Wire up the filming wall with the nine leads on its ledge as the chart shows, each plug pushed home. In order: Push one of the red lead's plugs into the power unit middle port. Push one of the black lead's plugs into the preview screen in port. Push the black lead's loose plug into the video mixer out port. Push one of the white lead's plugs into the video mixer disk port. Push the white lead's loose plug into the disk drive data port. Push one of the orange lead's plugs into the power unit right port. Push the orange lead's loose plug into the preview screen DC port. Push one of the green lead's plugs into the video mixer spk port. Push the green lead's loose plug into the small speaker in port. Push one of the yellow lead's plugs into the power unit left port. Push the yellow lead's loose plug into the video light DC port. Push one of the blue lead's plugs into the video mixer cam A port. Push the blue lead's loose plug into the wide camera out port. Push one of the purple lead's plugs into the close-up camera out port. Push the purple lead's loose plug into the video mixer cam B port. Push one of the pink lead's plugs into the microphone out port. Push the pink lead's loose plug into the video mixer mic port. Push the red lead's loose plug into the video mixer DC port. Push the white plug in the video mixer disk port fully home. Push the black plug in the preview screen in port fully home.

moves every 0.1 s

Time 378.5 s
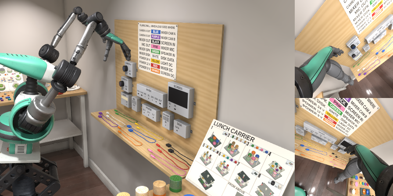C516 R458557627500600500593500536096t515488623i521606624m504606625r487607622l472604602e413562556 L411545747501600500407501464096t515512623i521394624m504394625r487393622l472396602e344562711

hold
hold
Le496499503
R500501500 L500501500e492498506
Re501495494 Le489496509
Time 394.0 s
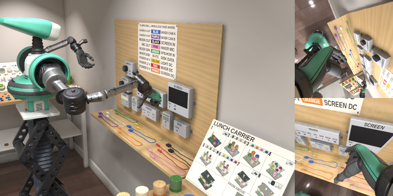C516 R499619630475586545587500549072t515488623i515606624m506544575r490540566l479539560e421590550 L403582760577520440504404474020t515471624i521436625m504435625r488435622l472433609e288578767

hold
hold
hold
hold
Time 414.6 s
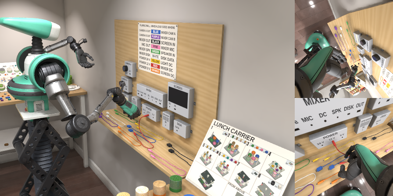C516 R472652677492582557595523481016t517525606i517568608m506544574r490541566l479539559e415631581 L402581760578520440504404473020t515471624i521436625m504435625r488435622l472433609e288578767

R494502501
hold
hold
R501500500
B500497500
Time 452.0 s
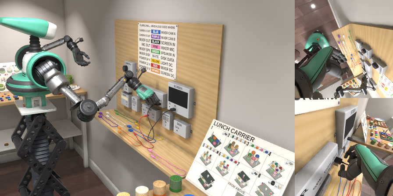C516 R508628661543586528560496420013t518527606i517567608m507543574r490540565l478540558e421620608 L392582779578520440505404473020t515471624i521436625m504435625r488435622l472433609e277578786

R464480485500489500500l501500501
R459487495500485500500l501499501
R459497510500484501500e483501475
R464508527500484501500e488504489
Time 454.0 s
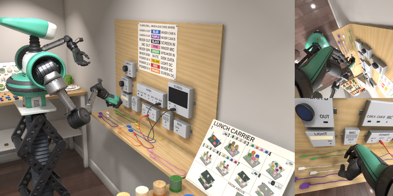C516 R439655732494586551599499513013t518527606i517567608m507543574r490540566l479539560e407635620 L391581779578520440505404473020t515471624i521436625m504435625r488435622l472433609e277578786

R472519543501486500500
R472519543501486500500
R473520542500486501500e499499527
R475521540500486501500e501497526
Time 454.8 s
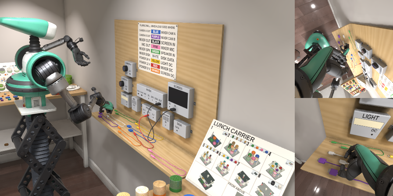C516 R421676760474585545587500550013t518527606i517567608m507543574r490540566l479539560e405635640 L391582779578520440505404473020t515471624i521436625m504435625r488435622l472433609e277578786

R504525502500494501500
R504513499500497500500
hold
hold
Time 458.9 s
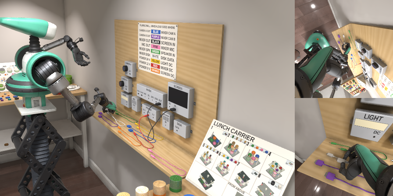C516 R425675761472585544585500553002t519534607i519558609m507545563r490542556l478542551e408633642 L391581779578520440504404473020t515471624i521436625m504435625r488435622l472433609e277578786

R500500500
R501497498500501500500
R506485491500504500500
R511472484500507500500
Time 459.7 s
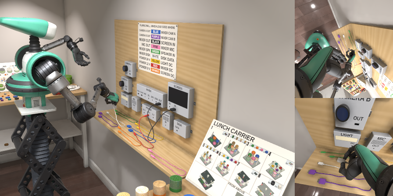C516 R435653750482585549593500536002t519534607i519558609m507545563r490542556l478542551e412632634 L391581779578520440504404473020t515471624i521436625m504435625r488435622l472433609e277578786

R519454475500511500500
R519454475500511500500
R519455475500512500500
R519455474500512500500
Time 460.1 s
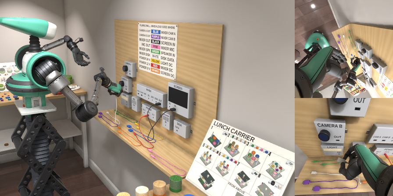C516 R442637740489585552598500522002t519534607i519558609m507545563r490542556l478542551e415629631 L391581779578520440504404473020t515471624i521436625m504435625r488435622l472433609e277578786

R520457472499513500500e514488497
R521463469499514500500
R522475466500516500500
R522488463500518500500
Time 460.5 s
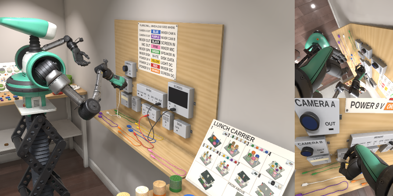C516 R453621726502585553600500498002t519534607i519558609m507545563r490542556l478542551e420625628 L391582779578520440504404473020t515471624i521436625m504435625r488435622l472433609e277578786

R522497461500519499500
R521501461499519499500
R521503462499519499500e499499483
R521504462500520499500e499499484
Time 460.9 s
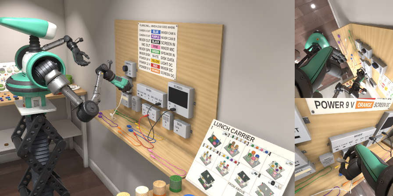C516 R463622710517585550596498471002t519534607i519558609m507545563r490542556l478542551e419626621 L391581779578520440504404473020t515471624i521436625m504435625r488435622l472433609e277578786

R522504462500520499500e498500485
R521504462499519499500e498500487
R521503462499519499500e498499488
R520504463499519499500e498499489
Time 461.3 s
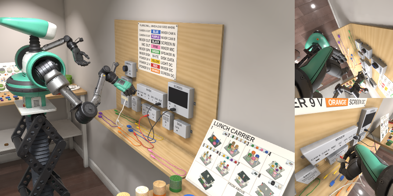C516 R473623694532584543584497445002t519534607i519558609m507545563r490542556l478542551e418626615 L391581779578520440504404473020t515471624i521436625m504435625r488435622l472433609e277578786

R521503463499519499500e499498491
R521503463499519499500e500498492
R521504462499519500500e500498493
R521504463500519500500e500498494
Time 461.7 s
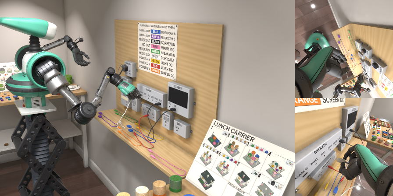C516 R483625678542585532565496425002t519534607i519558609m507545563r490542556l478542551e418625611 L391582779578520440504404473020t515471624i521436625m504435625r488435622l472433609e277578786

R522504465500519499500e501497496
R524505468499518499500
R528507480499514499500
R531509494499509500500
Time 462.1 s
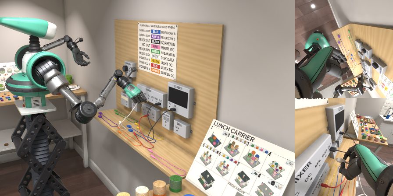C516 R494628667550584521546495412002t519534607i519558609m507545563r490542556l478542551e419624611 L391581779578520440504404473020t515471624i521436625m504435625r488435622l472433609e277578786

R529510505499504500500
R523508510
R512505508
R503501504
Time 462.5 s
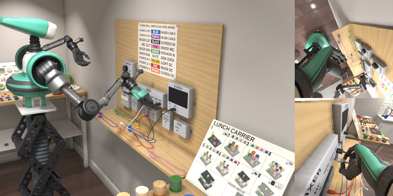C516 R502631669550585519544494411002t519534607i519558609m507545563r490542556l478542551e421622617 L392582779578520440505404473020t515471624i521436625m504435625r488435622l472433609e277578786

hold
hold
hold
hold
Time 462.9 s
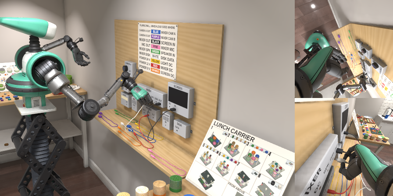C516 R502631670550584520545494411002t519534607i519558609m507545563r490542556l478542551e421623617 L391581779578520440504404473020t515471624i521436625m504435625r488435622l472433609e277578786

hold
hold
hold
hold
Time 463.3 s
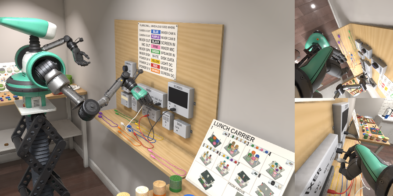C516 R502631670550584520545494411002t519534607i519558609m507545563r490542556l478542551e421623617 L391581779578520440504404473020t515471624i521436625m504435625r488435622l472433609e277578786

hold
hold
hold
hold
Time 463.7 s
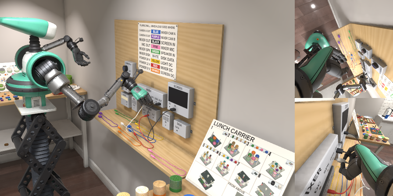C516 R502631670550584520545494411002t519534607i519558609m507545563r490542556l478542551e421623617 L391582779578520440505404473020t515471624i521436625m504435625r488435622l472433609e277578786

R501500501500502501500
R502500502501504501500
R502499503501504501500
R501499503501504501500
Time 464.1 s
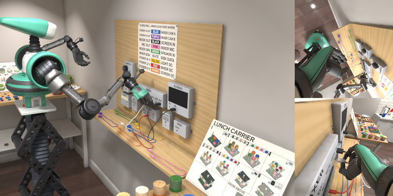C516 R503631670550585518540496409002t519534607i519558609m507545563r490542556l478542551e422622620 L391582779578520440505404473020t515471624i521436625m504435625r488435622l472433609e277578786

R501499503501504502500
R502500503501504502500
R503499503501503501500
R503500502501503501500
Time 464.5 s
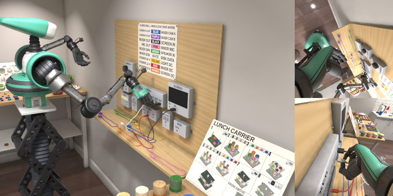C516 R503631672549586517536498407002t519534607i519558609m507545563r490542556l478542551e423621624 L391581779578520440505404473020t515471624i521436625m504435625r488435622l472433609e277578786

R503500503
R504499503
R503499502
hold
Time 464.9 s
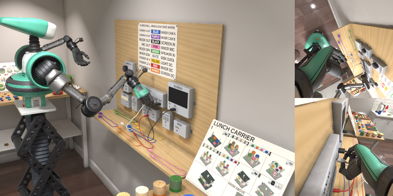C516 R504631672549586516534498406002t519534607i518558609m507545563r490542556l478542551e424621626 L391581779578520440504404473020t515471624i521436625m504435625r488435622l472433609e277578786

hold
hold
hold
R504500501499500500500
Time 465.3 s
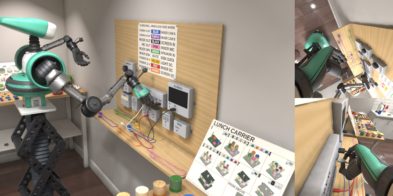C516 R504631672549586516534498406002t519534607i518558609m507545563r490542556l478542551e424621626 L391581779578520440504404473020t515471624i521436625m504435625r488435622l472433609e277578786

R505500501
R506499501499500499500
R507499502
R507500502
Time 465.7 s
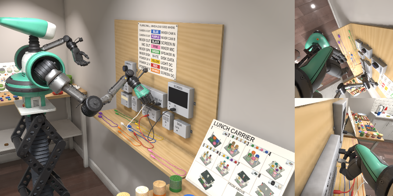C516 R505630672549586515534497406002t517534607i518558609m507545563r490542556l478542551e424620626 L391581779578520440504404473020t515471624i521436625m504435625r488435622l472433609e277578786

hold
hold
hold
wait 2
R505501503
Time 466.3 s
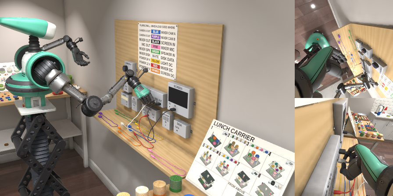C516 R505630672549586515534497406002t516535607i518559610m507545563r490542556l478542551e424620626 L391581779578520440504404473020t515471624i521436625m504435625r488435622l472433609e277578786

R506501503
hold
hold
hold
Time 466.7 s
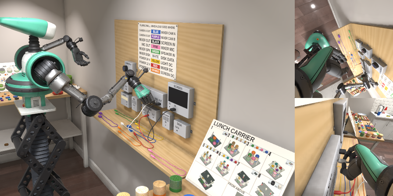C516 R506631672549586515534497406002t515535606i518559610m507545563r490542556l478542551e424620627 L391581779578520440504404473020t515471624i521436625m504435625r488435622l472433609e277578786

hold
R505500504t507523485i506475480r500501500
hold
R506500505501499501500
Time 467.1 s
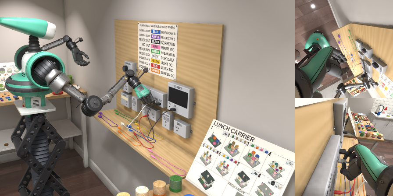C516 R506631672549586515534497406002t515535606i518559610m507545563r490543556l478542551e424620627 L391581779578520440504404473020t515471624i521436625m504435625r488435622l472433609e277578786

hold
hold
R505501503
hold
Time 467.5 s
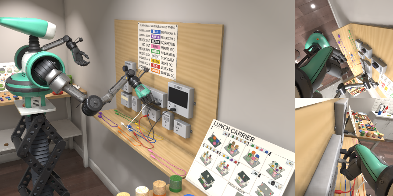C516 R506631673548586516534498406002t516534606i518559610m507545563r490543556l478542551e425620627 L391581779578520440504404473020t515471624i521436625m504435625r488435622l472433609e277578786

hold
hold
hold
R503500502500498500500
R501500501500496500500
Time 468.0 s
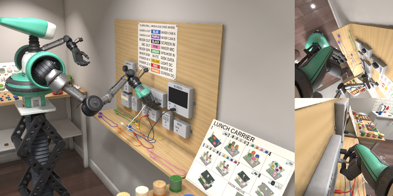C516 R506630673548586516536498407002t516534606i518558610m507545563r490543556l478542551e424620627 L391581779578520440504404473020t515471624i521436625m504435625r488435622l472433609e277578786

R500501500500495500500e500500489
R498501499500495500500
hold
R499500500
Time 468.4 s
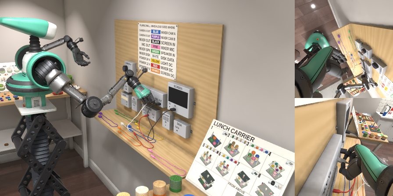C516 R505631673547586519541498409002t518534607i518558610m507545563r490543556l478542551e424620623 L391582779578520440505404473020t515471624i521436625m504435625r488435622l472433609e277578786

R500499500500499500500
hold
R500500500500500500500
hold
Rt502513493i503486491
Rt500501500i500499500
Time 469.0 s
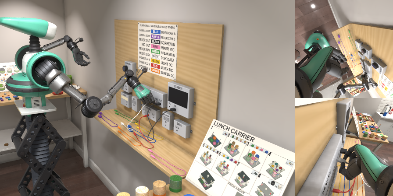C516 R505631673547586519541498409003t519534607i518558609m507545563r490543556l478542551e424620623 L391581779578520440504404473020t515471624i521436625m504435625r488435622l472433609e277578786

Rt500499500i500501500
Rt500498500i500502500
Rt500497500i500502499
Rt500497501i499502500
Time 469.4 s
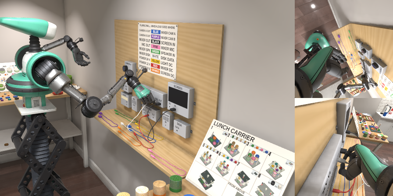C516 R505631673547586519541498409007t519531607i518560609m507545563r490543556l478542551e424620623 L391582779578520440504404473020t515471624i521436625m504435625r488435622l472433609e277578786

Rt499495500i499507499m500499504r500499502l501498502
Rt499498499i499507498m500498507r500498506l500499502
Rt499500499m500498507r500499505l500499504
Rm500500506r500499503l500499503
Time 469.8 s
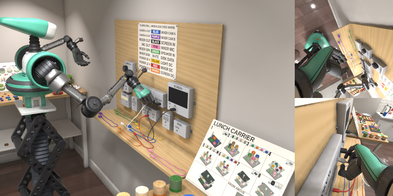C516 R505631673547586519541498409010t518529607i518565607m507543570r490541561l478541554e424620623 L391582779578520440504404473020t515471624i521436625m504435625r488435622l472433609e277578786

Rm500501504r500500502l501498504
Rr500500502l501499504
Rm499500502r500500502l501499503
Rr500500502l500500502
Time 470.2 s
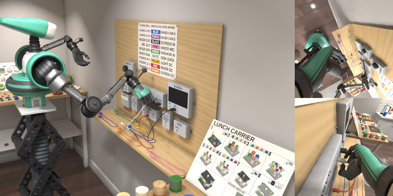C516 R505631673547586519541498409010t518529607i518565607m506543574r490541564l479539559e424620623 L391582779578520440504404473020t515471624i521436625m504435625r488435622l472433609e277578786

R499497497m500500501r500500502
R493491495500499500500i500502502
R488487493500496501500i500500501r500499501
R485487492500490501500i500498500
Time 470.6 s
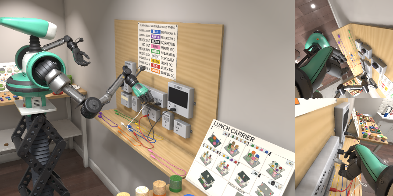C516 R502627671546586521545498411011t518529607i517567608m506543574r490540566l479539559e424620620 L392582779578520440505404473020t515471624i521436625m504435625r488435622l472433609e277578786

R484489491500486501500i500497500
R485490492499484501500i500498500
R486490492499484501500
R486491492499484502500
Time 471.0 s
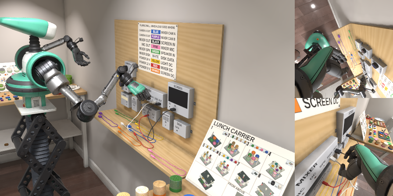C516 R495623667539587530564498423010t518529607i517565608m506543574r490540566l479539559e421621609 L391581779578520440504404473020t515471624i521436625m504435625r488435622l472433609e277578786

R486492492499484502500
R486492493500484501500
R486494493500485501500e491495474
R488496492499486501500
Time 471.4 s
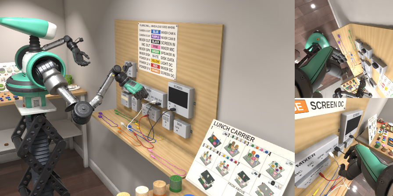C516 R489620664530588537580499440010t518529607i517565608m506543574r490540566l479539559e417620599 L391582779578520440504404473020t515471624i521436625m504435625r488435622l472433609e277578786

R489499492499487501500
R490502493499488501500
R491504493499489501500
R492504493500489501500
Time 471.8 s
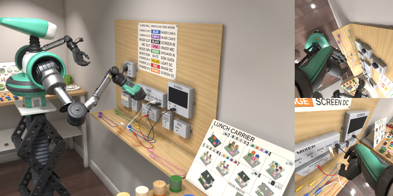C516 R485621661522589540589499454010t518529607i517565608m506543574r490540566l479539559e412619590 L391581779578520440504404473020t515471624i521436625m504435625r488435622l472433609e277578786

R493503494500492500500
R496502497500496500500
hold
R501500500
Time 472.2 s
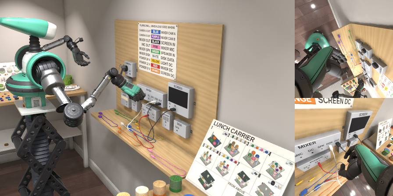C516 R483622660519589542591499460010t518529607i517565608m506543574r490540566l479539559e409618586 L391581779578520440504404473020t515471624i521436625m504435625r488435622l472433609e277578786

hold
hold
hold
B499494500
B496484500
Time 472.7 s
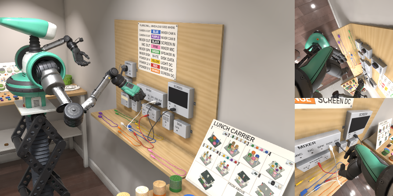C516 R483622660520589542591499459010t518529607i517565608m506543574r490540566l479539559e410618585 L391582779578520440504404474020t515471624i521436625m504435625r488435622l472433609e277578785

B493474500
B490466500
B488460500
B488458500
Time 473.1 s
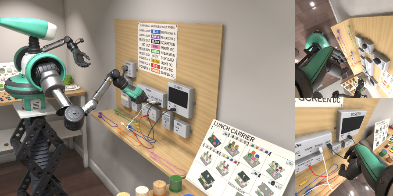C516 R487622646519589542591499459010t518529607i517565608m506543574r490540566l479539559e413618572 L395582765578520440504404473020t515471624i521436625m504435625r488435622l472433609e281578772

B489461500
B490467500
B492475500
B496485500
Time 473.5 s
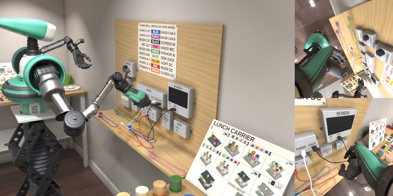C516 R491622632519589542591499459010t518529607i517565608m506543574r490540566l479539559e417618557 L399581751578520440505404473020t515471624i521436625m504435625r488435622l472433609e285578757

hold
hold
hold
hold
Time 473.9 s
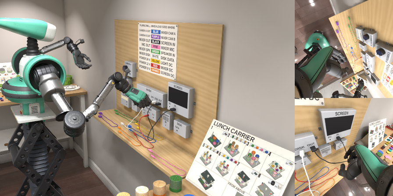C516 R491622631519589542591499459010t518529607i517565608m506543574r490540566l479539559e417618556 L399582750578520440504404473020t515471624i521436625m504435625r488435622l472433609e285578756

hold
hold
hold
hold
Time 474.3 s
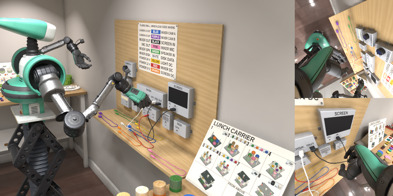C516 R491622630519589542591499459010t518529607i517565608m506543574r490540566l479539559e417618556 L400581749578520440505404473020t515471624i521436625m504435625r488435622l472433609e285578756

hold
R495506513500497500500
R489513526500495500500
R485518536499493500500
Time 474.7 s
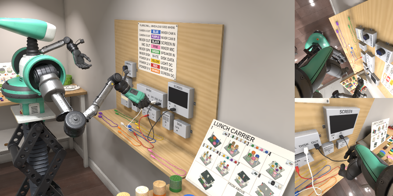C516 R489624635518589542593499463010t518529607i517565608m506543574r490540566l479539559e418620558 L399581749578520440504404473020t515471624i521436625m504435625r488435622l472433609e285578756

R484520542499492500500
R483521545499491501500
R482521545500491501500
R482521545500491500500
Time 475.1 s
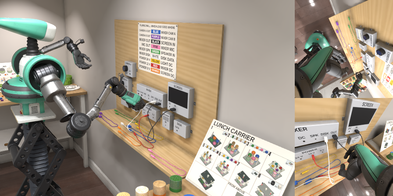C516 R482632651513590543596499473010t518529607i517565608m506543574r490540566l479539559e419625567 L400582749578520440505404473020t515471624i521436625m504435625r488435622l472433609e285578756

R482522544500491500500e502510522
R482522544500490500500
R483522544499490500500
R483521544499491500500
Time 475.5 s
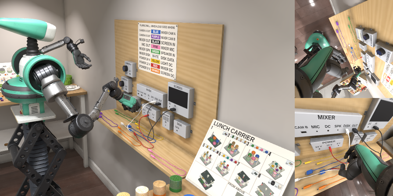C516 R473643672506590543599499488010t518529607i517565608m506543574r490540566l479539559e420629578 L400581749578520440505404473020t515471624i521436625m504435625r488435622l472433609e285578756

R482521544500491500500
R482521544500491500500
R482521544499491500500e500505528
R482521544499491500500e500503529
